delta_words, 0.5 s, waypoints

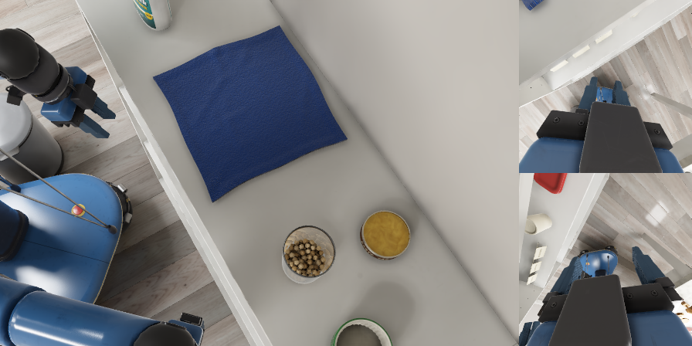R -95 859 12, 0 100 0, -25 0 -97, 94. L -274 887 433, 39 92 -7, -20 0 -98, 30. Camera 2003, 2 93 35, 100 -3 0

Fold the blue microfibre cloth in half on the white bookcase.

R right 0 L right 89 up 74 near 36 tipnear 2 ccw 5 tipright 10
